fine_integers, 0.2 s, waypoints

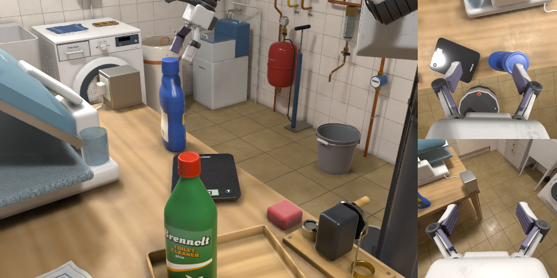R 607 -227 448, 80 38 -46, 44 -90 2, 96. L 575 388 292, 35 33 -88, 66 -75 -1, 86. Camera 159 1383 589, 29 -85 -45, -95 -32 0
60660,-22699,44811,-24429,-5734,-14990,9600,57454,38772,29239,-26927,-10082,-6822,8603

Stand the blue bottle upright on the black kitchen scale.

60586,-22710,44837,-24390,-5754,-15008,9600,61134,34110,29493,-27735,-8654,-6983,8603
